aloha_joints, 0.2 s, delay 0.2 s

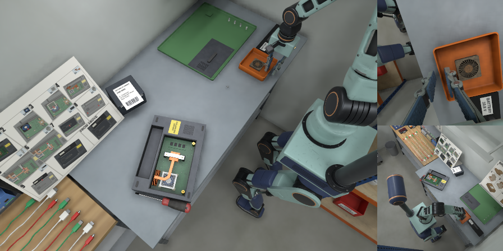R joints 61 23 28 130 -20 31 -107, 317 -209 36, -1 0 -100, 100 1 -1, 23. Torso joints 355. Base. Camera 177 574 884, 27 -36 -89, -79 -61 0
[1.059, 0.398, 0.482, 2.277, -0.357, 0.546, -1.876, 0.17, 0.355, 0.000, 0.000, 0.000]

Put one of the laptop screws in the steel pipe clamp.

[1.059, 0.398, 0.482, 2.276, -0.357, 0.546, -1.876, 0.00, 0.355, 0.000, 0.000, 0.000]
